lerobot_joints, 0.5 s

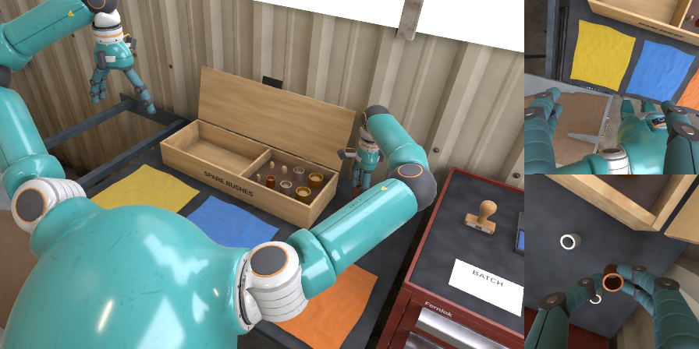R joints 121 68 -91 68 105 -85 5, 633 -320 67, 0 0 -100, 94 35 0, 17, tips 0 -18 145, 12 14 146, -12 18 146. L joints 167 86 -89 105 -46 115 -28, 364 246 361, 0 0 -100, 0 -100 0, 126, tips 0 75 145, 12 -74 147, -12 -74 147. Torso joints 356. Base. Camera -280 -339 789, 74 27 -62, 36 -93 2
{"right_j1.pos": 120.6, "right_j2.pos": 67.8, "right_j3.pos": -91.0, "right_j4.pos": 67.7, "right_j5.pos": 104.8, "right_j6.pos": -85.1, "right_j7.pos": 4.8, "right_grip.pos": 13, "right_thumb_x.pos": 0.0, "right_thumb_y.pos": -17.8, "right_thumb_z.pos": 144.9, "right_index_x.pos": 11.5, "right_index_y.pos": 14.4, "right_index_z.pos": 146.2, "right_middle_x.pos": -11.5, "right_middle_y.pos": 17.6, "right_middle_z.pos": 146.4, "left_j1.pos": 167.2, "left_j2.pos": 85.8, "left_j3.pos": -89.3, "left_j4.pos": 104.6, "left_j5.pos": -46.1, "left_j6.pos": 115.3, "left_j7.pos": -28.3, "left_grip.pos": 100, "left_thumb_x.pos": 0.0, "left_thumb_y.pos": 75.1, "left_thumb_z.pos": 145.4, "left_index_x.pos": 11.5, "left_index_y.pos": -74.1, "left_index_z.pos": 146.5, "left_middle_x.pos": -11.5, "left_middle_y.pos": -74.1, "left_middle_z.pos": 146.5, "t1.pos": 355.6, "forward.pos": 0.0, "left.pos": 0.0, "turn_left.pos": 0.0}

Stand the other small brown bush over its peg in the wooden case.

{"right_j1.pos": 127.2, "right_j2.pos": 69.0, "right_j3.pos": -90.8, "right_j4.pos": 73.2, "right_j5.pos": 106.5, "right_j6.pos": -90.4, "right_j7.pos": 7.2, "right_grip.pos": 2, "right_thumb_x.pos": 0.0, "right_thumb_y.pos": -5.4, "right_thumb_z.pos": 140.1, "right_index_x.pos": 11.5, "right_index_y.pos": 5.9, "right_index_z.pos": 142.9, "right_middle_x.pos": -11.5, "right_middle_y.pos": 6.7, "right_middle_z.pos": 142.6, "left_j1.pos": 167.3, "left_j2.pos": 85.8, "left_j3.pos": -89.3, "left_j4.pos": 104.5, "left_j5.pos": -46.1, "left_j6.pos": 115.4, "left_j7.pos": -28.3, "left_grip.pos": 100, "left_thumb_x.pos": 0.0, "left_thumb_y.pos": 75.1, "left_thumb_z.pos": 145.4, "left_index_x.pos": 11.5, "left_index_y.pos": -74.1, "left_index_z.pos": 146.5, "left_middle_x.pos": -11.5, "left_middle_y.pos": -74.1, "left_middle_z.pos": 146.5, "t1.pos": 355.0, "forward.pos": -0.1, "left.pos": -0.1, "turn_left.pos": 0.0}
